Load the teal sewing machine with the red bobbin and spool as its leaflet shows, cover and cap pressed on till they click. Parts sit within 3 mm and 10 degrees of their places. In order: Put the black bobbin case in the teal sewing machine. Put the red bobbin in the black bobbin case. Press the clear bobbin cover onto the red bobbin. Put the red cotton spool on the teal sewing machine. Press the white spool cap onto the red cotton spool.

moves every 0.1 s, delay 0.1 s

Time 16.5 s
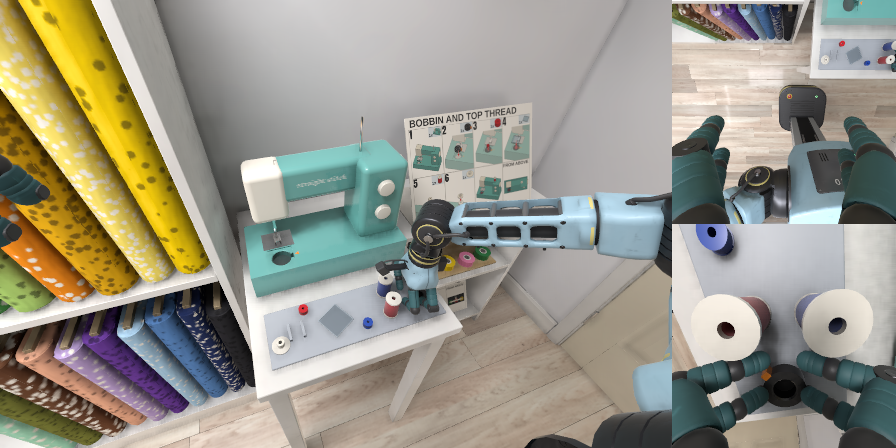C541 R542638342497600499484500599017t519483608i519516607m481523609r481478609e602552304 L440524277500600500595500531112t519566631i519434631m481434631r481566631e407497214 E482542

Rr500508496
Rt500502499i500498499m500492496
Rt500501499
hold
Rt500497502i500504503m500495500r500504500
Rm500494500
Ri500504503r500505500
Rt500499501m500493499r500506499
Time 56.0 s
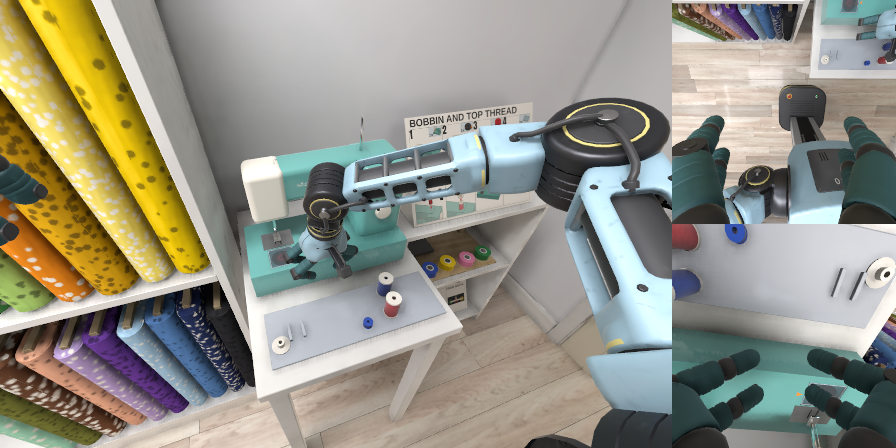C541 R497616345487597521414500449038t519473611i519527611m481527611r481474611e577537316 L440524277500600500595500531112t519566631i519434631m481434631r481566631e407497214 E482542

R549499481513483510500e576520465
R550501481513483511500e579532454
R553503481512485510500e577542442
R556507480511486510500
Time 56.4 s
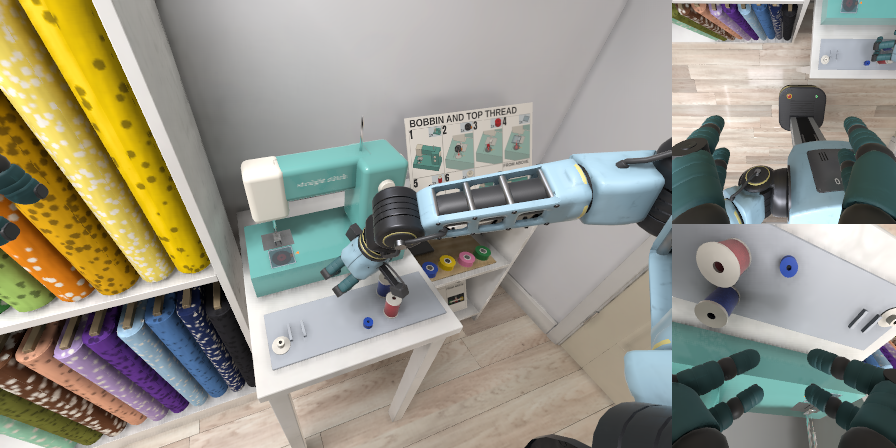C541 R512615340471591531425499433038t519473611i519527611m481527611r481473611e603546302 L440524277500600500595500531112t519566631i519434631m481434631r481566631e407497214 E482542

R552512482508490507500
R545517484505494504500
R532521489
R520522493
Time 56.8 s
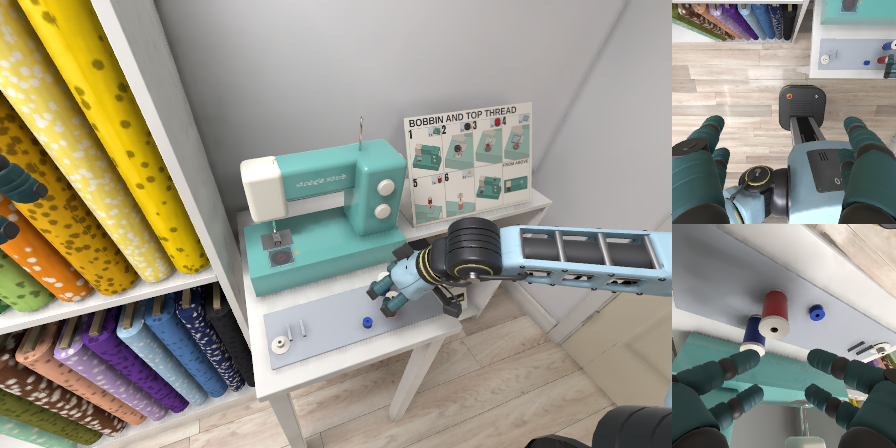C541 R528619334460585535433500425038t519473611i519527611m481527611r481473611e618557281 L440524277500600500595500531112t519566631i519434631m481434631r481566631e406497214 E482542

R510517496
R505510498
hold
hold
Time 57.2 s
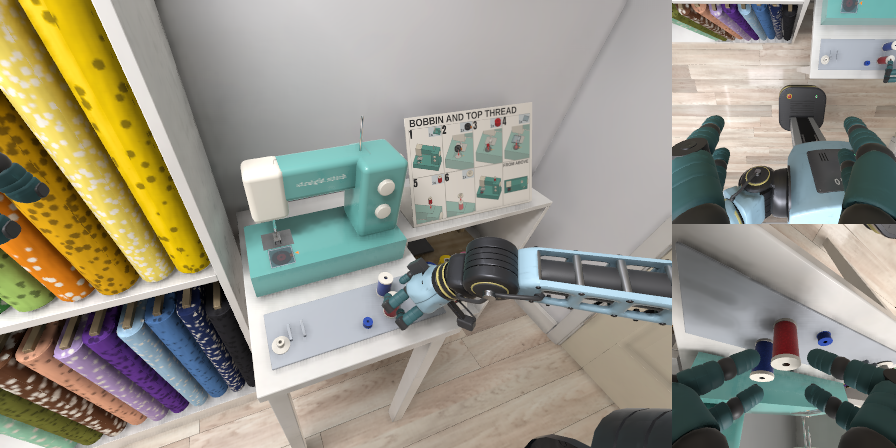C541 R532625333460585535434500425038t519473611i519527611m481527611r481473611e619559278 L440524277500600500595500531112t519566631i519434631m481434631r481566631e407497214 E482542

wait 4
R499499499
hold
hold
hold
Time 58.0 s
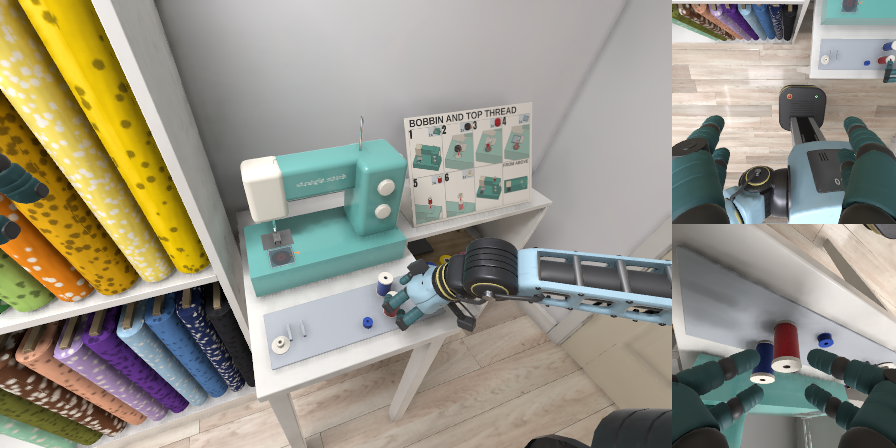C541 R532625333460585535434500425038t519473611i519527611m481527611r481473611e619558279 L440524277500600500595500531112t519566631i519434631m481434631r481566631e407497214 E482542

R499507498
R498515498
R498522498
R498524498
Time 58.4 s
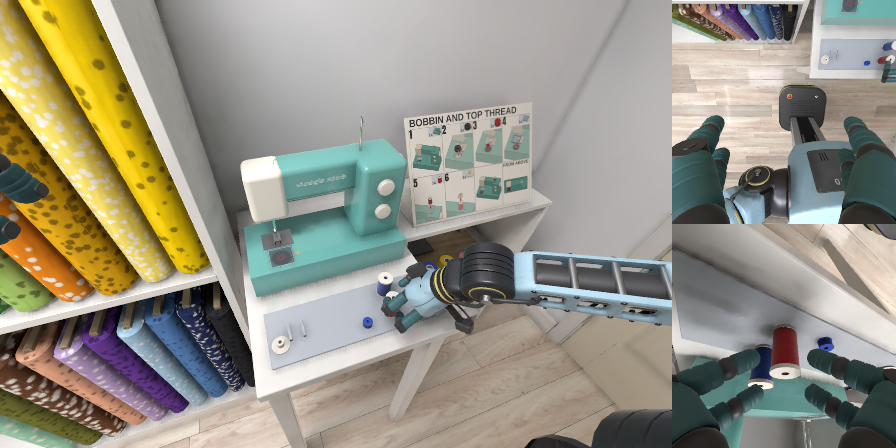C541 R532629333460585535434500425038t519473611i519527611m481527611r481473611e618558281 L440524277500600500595500531112t519566631i519434631m481434631r481566631e407497214 E482542

R499521498
R500516498
R500509499
R500505499
